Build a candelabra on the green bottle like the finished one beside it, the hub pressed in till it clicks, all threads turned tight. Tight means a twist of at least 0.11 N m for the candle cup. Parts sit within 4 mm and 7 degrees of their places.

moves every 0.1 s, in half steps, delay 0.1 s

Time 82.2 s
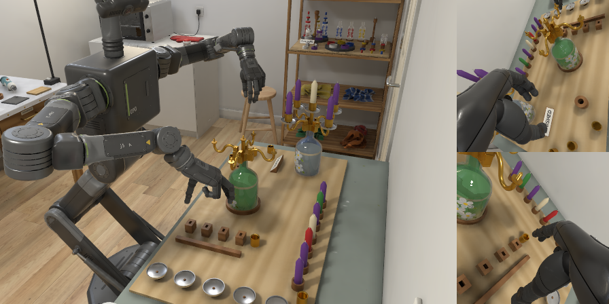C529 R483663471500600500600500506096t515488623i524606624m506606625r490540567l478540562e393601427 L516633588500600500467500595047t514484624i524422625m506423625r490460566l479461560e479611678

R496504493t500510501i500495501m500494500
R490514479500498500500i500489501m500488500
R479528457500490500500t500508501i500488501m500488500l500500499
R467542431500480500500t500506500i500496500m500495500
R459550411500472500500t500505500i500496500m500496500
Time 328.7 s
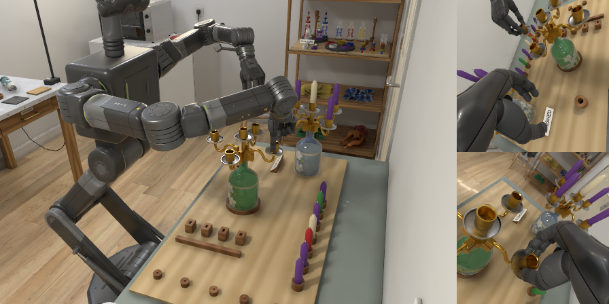C529 R532640509494600500542502591020t515528624i524563625m506565626r490540564l479539558e455603459 L516633589500600500468500595045t515484624i524424625m506423625r490460566l478461559e474593680

R497498497496602501500t502518495i499490497m499490496r500500497
R497498500496600501500r500500497l500500498e469440474
R498498501496596501500r500500497l500500498
R499498498496596501500r500500497l500500498
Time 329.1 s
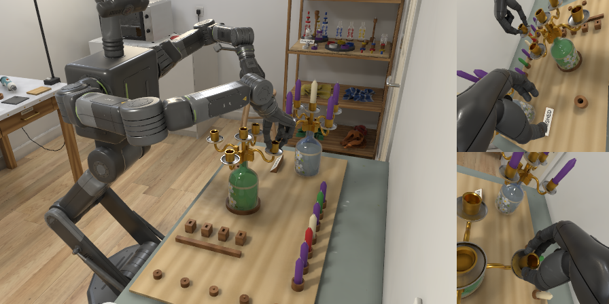C529 R532640509494600501590505544019t515529624i524562625m505564625r490540561l479539555e449592453 L516633589500600500468500595045t515484624i524424625m506423625r490460566l478461559e474593680

R499498498496598501500
R499500498496606501500r500501497l500501498e520442544
R499500498496612501500
R499498498494616502500
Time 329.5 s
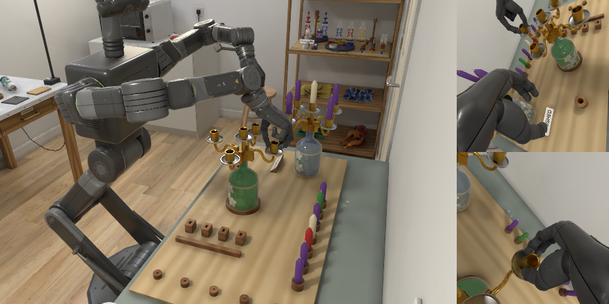C529 R532640509494600502599506485019t515529624i524562625m505564625r490540558l479540553e450584457 L516633589500600500468500595045t515484624i524424625m506423625r490460566l478461559e474593680

R499498498494618502500r499501499l500501498e552480590
R499500498494616502500
R497498500494608502500e547498597
R497498500496584501500r500502499
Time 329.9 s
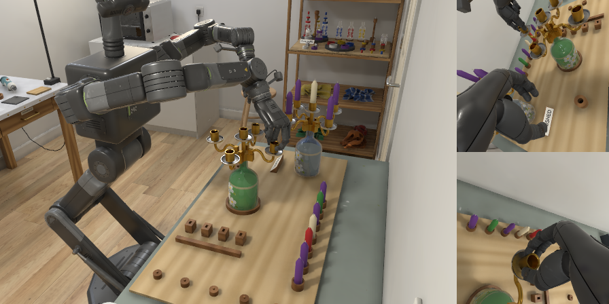C529 R532640508495600503559505419019t515529624i524562625m505564625r490541557l478541551e459579473 L516633589500600500468500595045t515484624i524424625m506423625r490460566l478461559e474593680

R496498501496556501500
R496500498498542501500t502515496i498493498m501492497l500501500
R496498498498538501500t502512497i498494499m501493498e520522535
R496498501498538501500e519532531
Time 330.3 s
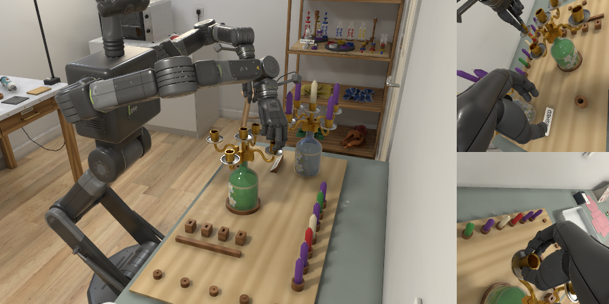C529 R532640508495600502519503402020t515529624i524562626m506564625r490543556l478542551e465582486 L516633589500600500468500595045t515484624i524424625m506423625r490460566l478461559e474593680

R497498500498542501500t502513497i499493498e519542531
R497500500498558501500
R496500498496576501500t501515496i498492497e521530579
R496500498496568501500t501517495i498491497m499491497e518514585
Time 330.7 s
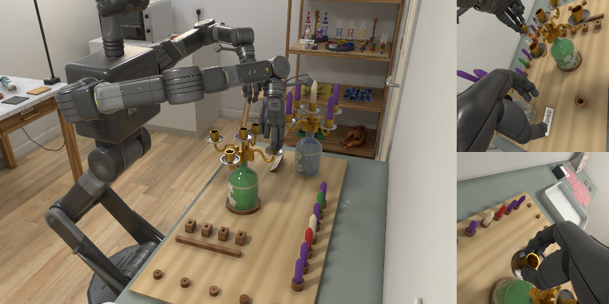C529 R532641508495600503480502402020t516528624i524562626m507564626r490543556l478542551e469589496 L516633589500600500468500595045t515484624i524424625m506423625r490460566l478461559e474593680

R497498500497536500500t501518494m499491496
R496498498500512500500
R496498498
hold
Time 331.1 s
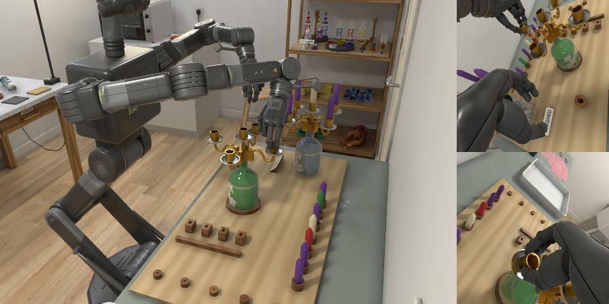C529 R532640508495600503464501407019t516529624i524562625m506564625r490543556l478542551e470590503 L516633589500600500468500595045t515484624i524424625m506423625r490460566l478461559e474593680

hold
R497498500500496500500t501513497i499493498m500493498
R497498500500494500500t500505499i499498499m500498499
R496498498502492499500t500499500i500501500m500501500
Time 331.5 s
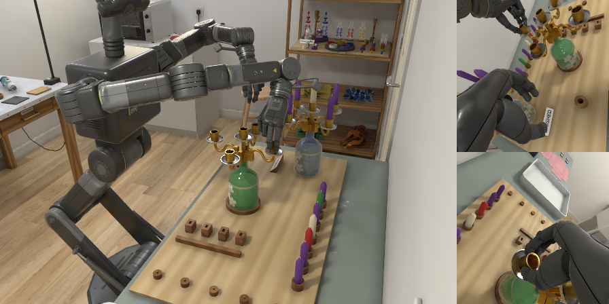C529 R532640508495600502466500406020t516528624i524563626m506564625r490543556l478542551e470589502 L516633589500600500468500595045t515484624i524424625m506423625r490460566l478461559e474593680

R496498498502482499500t500499500i500501500m500501500e497498476 Le498500501
R496498498502452499500t500498500i500502500m500502500e491494441
R497500500504422499500t499498500i500502500m500502500
R497498500506402498500t499495500i500507500m500506500r500499501l500499501e471484400
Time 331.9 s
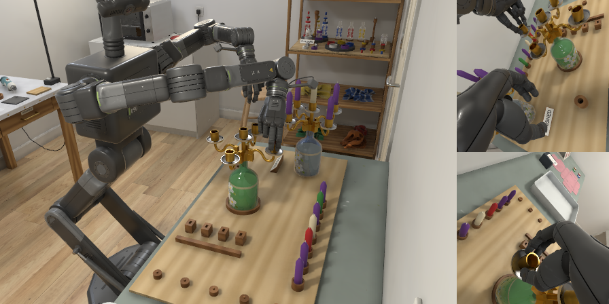C529 R532641508494600502495502400025t516526624i524565626m506566625r490543556l478542551e468588492 L516633589500600500468500595045t515484624i524424625m506423625r490460566l478461559e474593680

R496496501506394498500i500507500m500506500r500500503l500500503
R496496501506390498500r500499504l500499504
R496496501507390496500r500497504l501498506
R494498500507390496500r500498505
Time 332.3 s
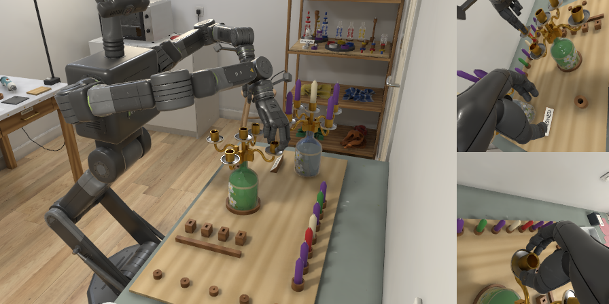C529 R532640509495600502563505423035t515522624i524572626m506572625r490541560l478541555e461586472 L516633589500600500468500595045t515484624i524424625m506423625r490460566l478461559e474593680

R494498500506388498500r500500504l500500502
R496498498506388498500r500500504l500500502
R496500498507390499500r500500502e458532436
R496500498509394498500r500500502l501499502
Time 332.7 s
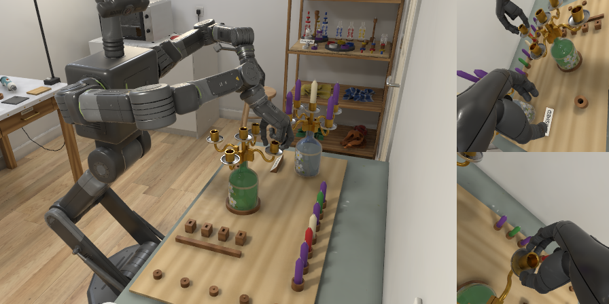C529 R531640509494600501599506489036t515521624i524572626m506572625r490540565l478540559e451591456 L516633589500600500468500595045t515484624i524424625m506423625r490460566l478461559e474593680

R499498498509400498500r500500501
R499500498506404498500
R499500498506404498500
R497500497506404498500
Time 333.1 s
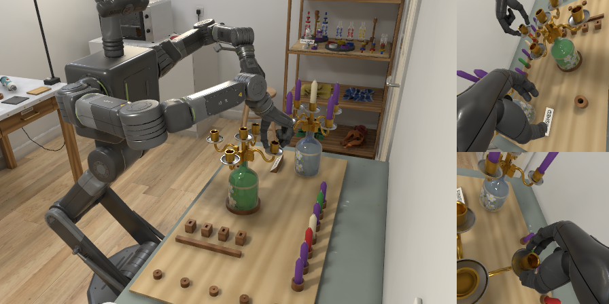C529 R531640509494600501589504546036t515521624i524572626m506572625r490540566l479539560e449597452 L516633589500600500468500595045t515484624i524424625m506423625r490460566l478461559e474593680

R497498497506400498500
R497498500506396498500e549522556
R498498501506392498500
R497498503506398498500e561490595
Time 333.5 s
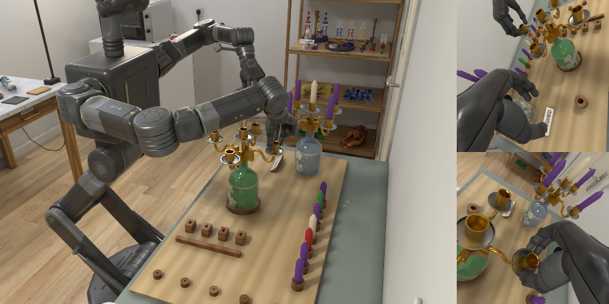C529 R532640508494600501530500595036t515521624i524572626m506572625r490540566l479539560e458605462 L516633589500600500468500595045t515484624i524424625m506423625r490460566l478461559e474593680

R496498501506434498500
R496496498502472499500
hold
hold
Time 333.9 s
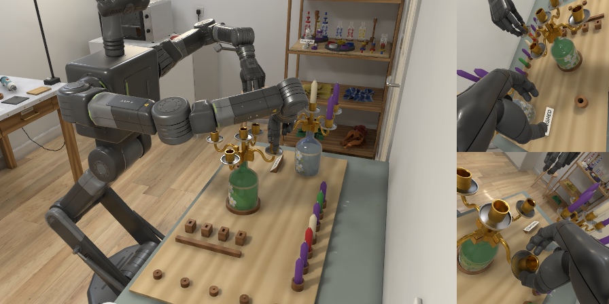C529 R531640509494600502501498600036t515521624i524572626m506572625r490540566l479539560e463604471 L516633589500600500468500595045t515484624i524424625m506423625r490460566l478461559e474593680

hold
hold
R500498500499502498500t500503500i500496500m500497500
R500498500500504497500t500505500i500494500m500495500
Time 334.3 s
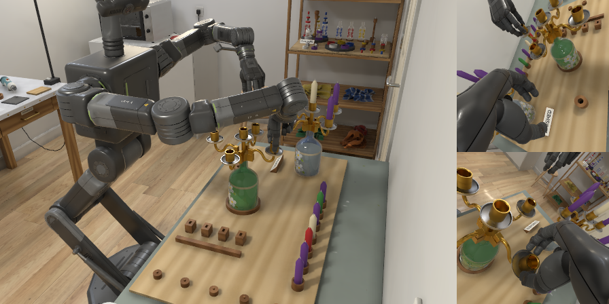C529 R531640509494600502502498600035t515522624i524571626m506572625r490540566l479539560e463603471 L516633589500600500468500595045t515484624i524424625m506423625r490460566l478461559e474593680

R499498498500504497500t500505500i500494500m500495500
R496498498500506500500t499505500i500494500m500495500
R496498498500510500500t500499500i500494500m500495500
R497498500500516500500i500494500m500495500
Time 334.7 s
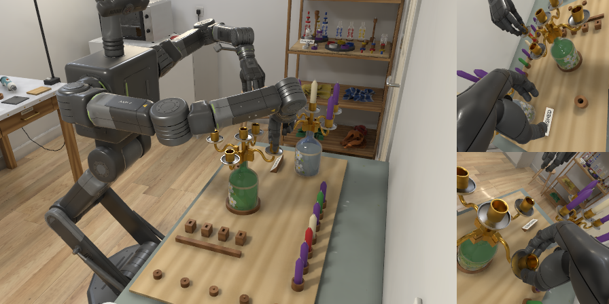C529 R532640509495600502506499600023t515526625i524563626m506565626r490540566l479539560e462604469 L516633589500600500468500595045t515484624i524424625m506423625r490460566l478461559e474593680

R497498500497536500500t500498500i500494500m500495500
R497498497496558501500i499499500m500494500
R496498495496582501500m500494500e450488430
R497500497496598501500t501509498i499495498m500497498r500500499l500500499e449464436
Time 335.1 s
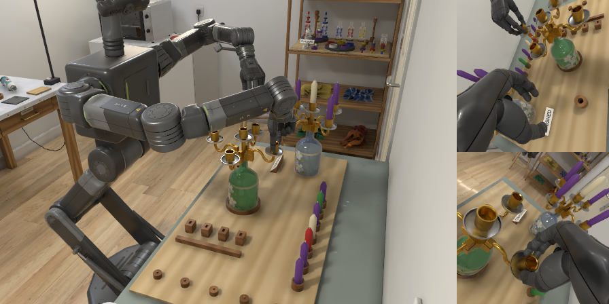C529 R532640509495600501541501591023t515523625i524561626m506560626r490540566l479539560e455604459 L516633589500600500468500595045t515484624i524424625m506423625r490460566l478461559e474593680

R496498498496604501500t502516496i499491497m500496496r500500497l500500497
R497500500496602501500t502522494i498489496m500493495l501500497
R498498501496596501500t503520495r500500497e482438492 Le500500500
R497498503496596501500r500500497l501501497
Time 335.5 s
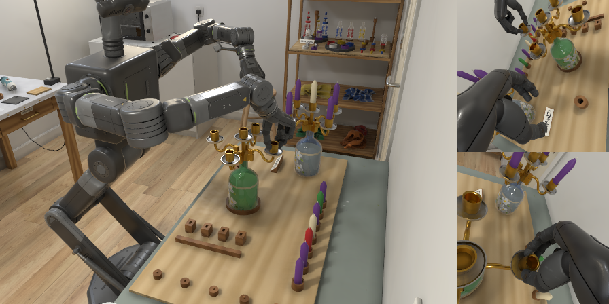C529 R532641508494600501590505544019t513526624i524559625m506561625r490540563l479539557e449593452 L516633589500600500468500595045t515484624i524424625m506423625r490460566l478461559e474593680

R496498501496598501500
R497500500494606502500m499491497r500500497l500500498
R498500501494612502500t504518496r500500497l500500498
R498500501491614502500
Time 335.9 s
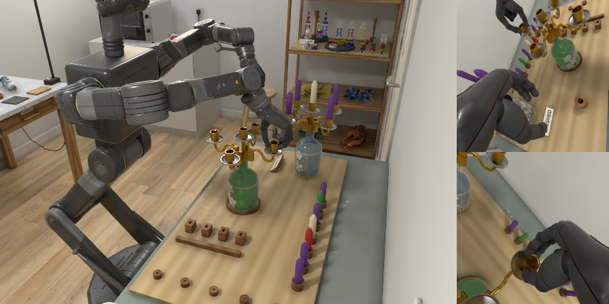C529 R532640508494600503597506476019t514527624i524560626m506562625r490540559l479540554e452584459 L516633589500600500468500595045t515484624i524424625m506423625r490460566l478461559e474593680

R497500500491616502500
R497500500491618502500t503517495i498488496r500501498l500501498
R496498501493618504500e554500607
R496498501493616504500
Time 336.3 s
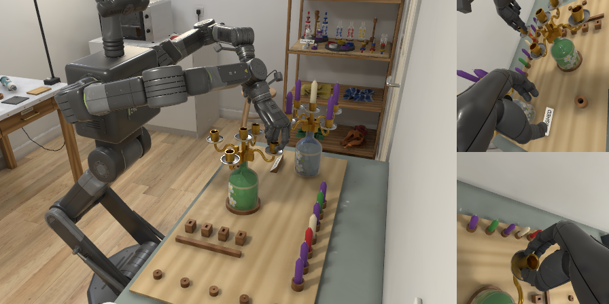C529 R532641508495600503551505414019t515527624i524560626m505561625r490541557l479541552e462582477 L516633589500600500468500595045t515484624i524424625m506423625r490460566l478461559e474593680

R496496501493614504500r499501499l500501499e549544605
R494498500493608504500
R493500495494600505500e531538608
R495498497497572503500i499489497r500502499e516510592 Le498502501
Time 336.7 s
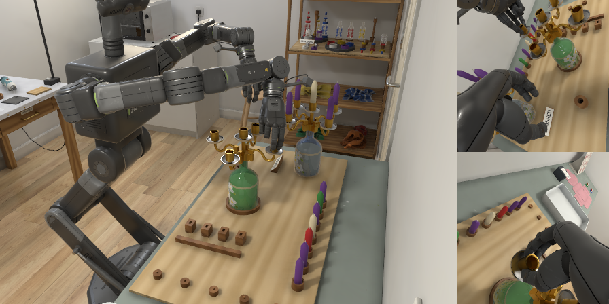C529 R532641508494600502479501402019t515526624i524559625m505560625r490542556l478542551e469589497 L516633589500600500468500595045t515484624i524424625m506423625r490460566l478461559e474592680

R496496501497536500500
hold
R496498498500500500500t502516496i498491497m500493497
Rt502513497i498493498m500495498
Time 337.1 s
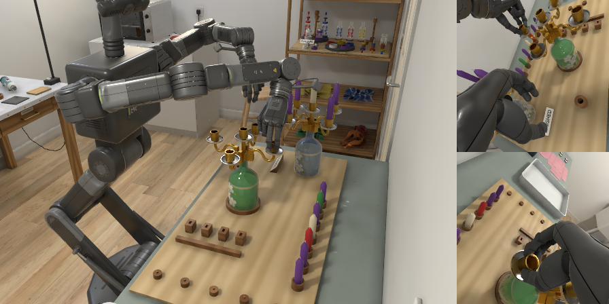C529 R532641508495600502464500407019t515526624i525559626m505561625r490543555l478542551e470590503 L516633589500600500468500595045t515484624i524424625m506423625r490460566l478461559e474592680

hold
Ri498493497
Ri498492497
R496498498
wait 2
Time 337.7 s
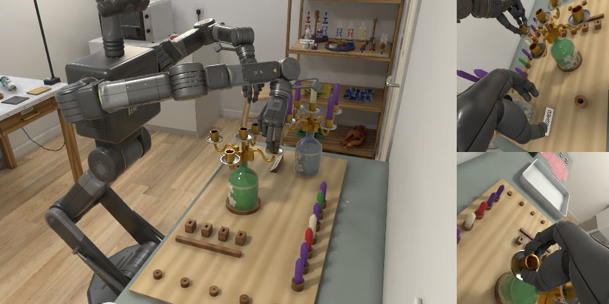C529 R532641508495600502465500406019t515526624i525559626m505561625r490543555l478542551e470589503 L516633589500600500468500595045t515484624i524424625m506423625r490460566l478461559e474592680

R494498500500498500500t501509498i499494498m500496498
R494498500500496500500t500503500i500498500m500499500
R496498498500492500500t500499500i500501500m500501500
R497498500502482499500t500499500i500501500m500502500e497500479 Le500502500
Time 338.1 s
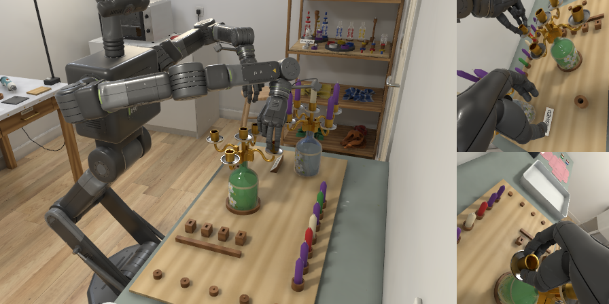C529 R532641508495600502467500406021t516524625i525560626m505561626r490543555l478542551e470589502 L516633589500600500468500595045t515484624i524424625m506423625r490460566l478461559e474592680

R496498501504452499500t500498500i499502500m500502500e491496441
R497498500504422499500t500498500i500502500m500503500
R497498500506402498500t500495500i499508499m500508500r500499502l500499501
R496496501506394498500i499512499m500509500r500498504l500499504
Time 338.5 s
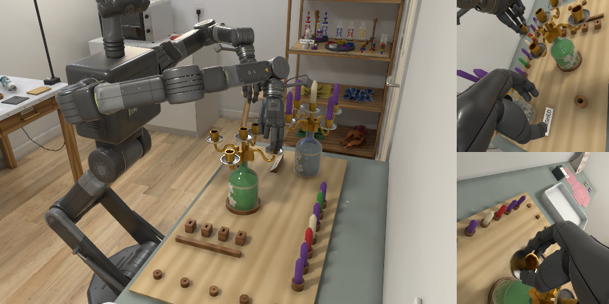C529 R532641508494600502513503401028t515522625i525564626m506566626r490543556l478542551e467586487 L516633589500600500468500595045t515484624i524424625m506423625r490460566l478461559e474593680

R496498501506390498500t500498500i499509500r500497505l501498506e460494399
R494498500506388498500t500501500i500504500m501503500r500499506l500500504
R494498500507390496500l500500503
R496500498509392498500i500499500r500501503l500500502
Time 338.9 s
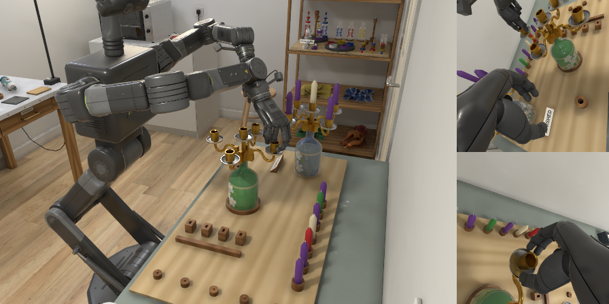C529 R531640509495600502577505437037t515520625i524573626m506572626r490541563l478540556e458586467 L516633589500600500468500595045t515484624i524424625m506423625r490460566l478461559e474592680

R497498500507390499500r500500502
R497498500506390498500r500500502l501500501
R497498500507394496500l501500501e463534448
R496500498507398499500r500499501
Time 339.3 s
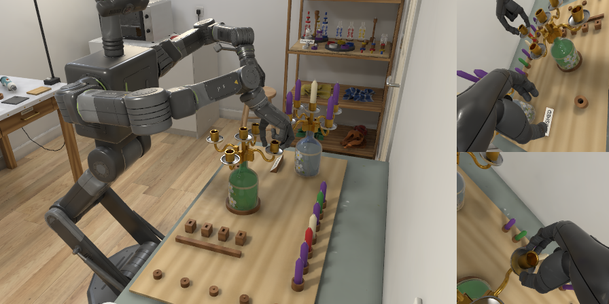C529 R531640509495600501600505498037t515521625i524572626m507572626r490541565l478540558e451591456 L516633589500600500468500595045t515484624i524424625m506423625r490460566l478461559e474592680

R497498497507402499500r500499501l500499501
R499498498506404498500
R500498497506402498500
R499498498506396498500
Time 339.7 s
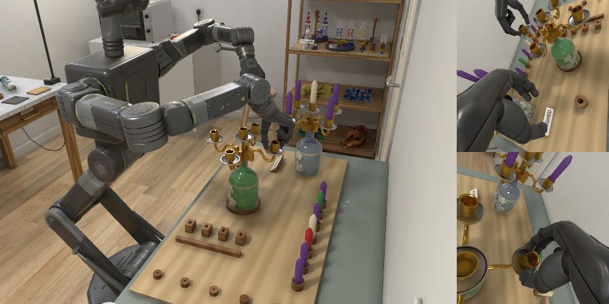C529 R531640508494600501575503566036t515521625i524572626m507572626r490540566l478539559e450601453 L516633589500600500468500595045t515484624i524424625m506423625r490460566l478461559e474593680

R497498500506392498500
R497500500507392496500
R496498501506402498500
R496498501504436499500
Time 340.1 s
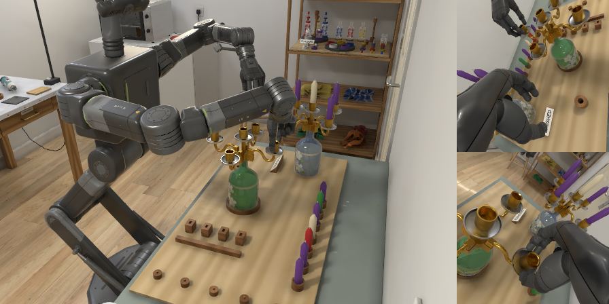C529 R531641508495600502521499598036t515521625i524572626m507572626r490540566l478539559e458606462 L516633589500600500468500595045t515484624i524424625m506423625r490460566l478461559e474593680

R496496498502474499500
R496498495
hold
hold
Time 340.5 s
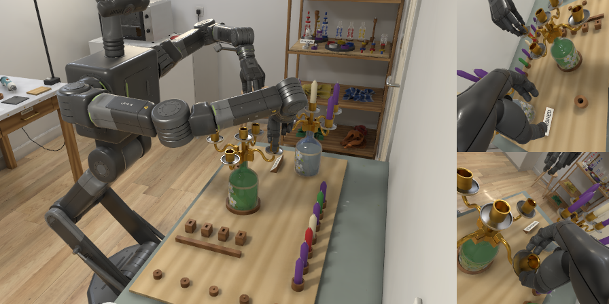C529 R531640509495600502501498600036t515521625i524572626m507572626r490540566l478539559e463605471 L516633589500600500468500595045t515484624i524424625m506423625r490460566l478461559e474593680

hold
hold
R500498500
hold
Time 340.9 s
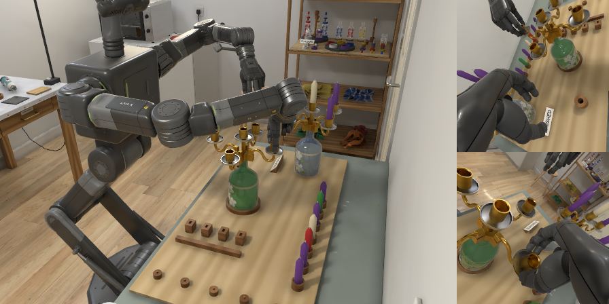C529 R531641509495600502502498600036t515521625i524572626m507572626r490540566l478539559e463605471 L516633589500600500468500595045t515484624i524424625m506423625r490460566l478461559e474593680

hold
hold
R497498500t500505500i500495500m500496500
R497498500499502498500t500506500i500494500m500494500
R497498500499504498500t500506500i500493500m500494500
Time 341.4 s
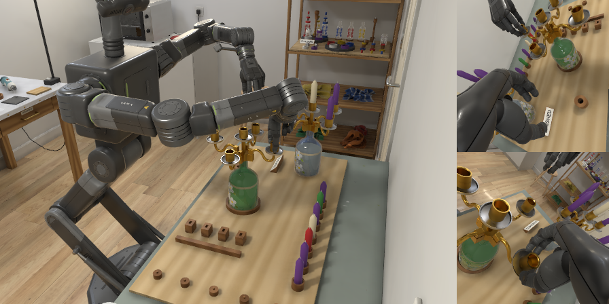C529 R531641509495600502502498600029t516524625i524568626m506569626r490540566l478539559e463605471 L516633589500600500468500595045t515484624i524424625m506423625r490460566l478461559e474593680

R496498498500506500500t499505500i500493500m500494500
R496498498500510500500t499505500i500493500m500494500
R497498500500516500500t500501499i500493499m500499499
R499498498497536500500t501506498i499497498m500497498
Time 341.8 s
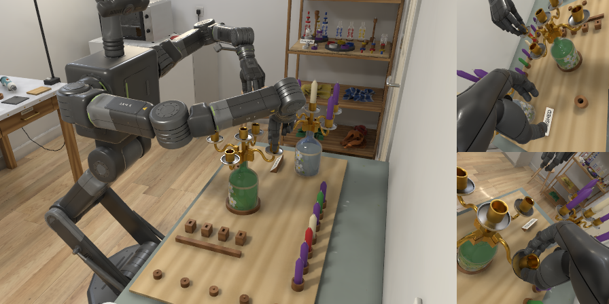C529 R531641509495600502509499600022t515527625i524562626m507565626r490540566l478539559e461606468 L516633589500600500468500595045t515484624i524424625m506423625r490460566l478461559e474593680

R497498497497560500500t501514496i499496498m499495497r500501498l501500498e464498441
R497498497496582501500t502518495i498494498m499493498r500500497
R497498497496598501500t501515496r500500497l501501497
R497498500496602501500r500500497
